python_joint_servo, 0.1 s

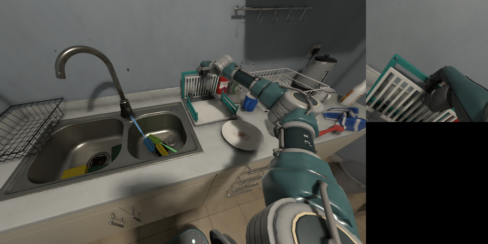R joints 88 61 -81 67 59 -35 29, 750 -458 1024, 46 -8 -88, 87 -15 47, 2, tips 15 38 124, 23 54 125, 6 55 125, -10 40 60, -21 40 54. Torso joints 624. Base. Head -25 44. Camera 128 -40 1349, 65 -30 -70, -42 -91 0
arm.servo_j([1.528, 1.057, -1.414, 1.172, 1.036, -0.602, 0.512])
arm.gripper.move(0.002)
arm.move_thumb(0.015, 0.038, 0.124)
arm.move_index(0.023, 0.054, 0.125)
arm.move_middle(0.006, 0.055, 0.125)
arm.move_ring(-0.010, 0.040, 0.060)
arm.move_little(-0.021, 0.040, 0.054)
torso.move(0.624)
base.move(0.000, 0.000, 0.000)
head.move(-0.437, 0.767)

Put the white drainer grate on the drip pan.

arm.servo_j([1.559, 1.052, -1.401, 1.166, 1.062, -0.638, 0.476])
arm.gripper.move(0.000)
arm.move_thumb(0.016, 0.050, 0.120)
arm.move_index(0.022, 0.048, 0.122)
arm.move_middle(0.006, 0.049, 0.122)
arm.move_ring(-0.010, 0.041, 0.058)
arm.move_little(-0.021, 0.040, 0.053)
